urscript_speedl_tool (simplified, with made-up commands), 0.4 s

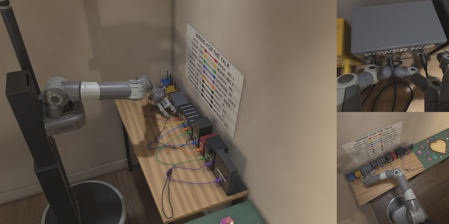R -8 1338 1691, 60 79 13, 18 2 -98, 3, tips 0 -15 159, 30 99 174, 0 12 163, -30 99 174. Base. Camera 1382, -1 64 77, 100 1 0

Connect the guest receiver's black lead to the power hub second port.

speedl(in_tool([0.000, 0.000, 0.000, 0.00, 0.00, 0.00]), a=5)
rq_move(226)
set_thumb([0.000, -0.035, 0.014])
set_index([0.000, 0.041, -0.030])
set_middle([0.000, 0.054, 0.021])
set_ring([0.000, 0.043, -0.031])
set_base([0.000, 0.000, 0.000])
